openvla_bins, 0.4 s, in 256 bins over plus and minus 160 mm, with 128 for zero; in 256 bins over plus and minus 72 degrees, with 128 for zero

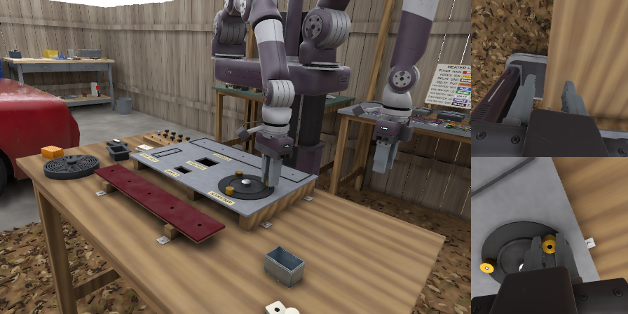R 92 59 801, -5 94 35, 52 32 -79, 18. L 386 22 793, -4 94 35, -73 21 -66, 38. Base. Camera 413, 5 -94 -35

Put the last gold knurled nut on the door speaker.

129 130 129 128 128 128 0 128 128 128 128 128 128 104 128 128 128
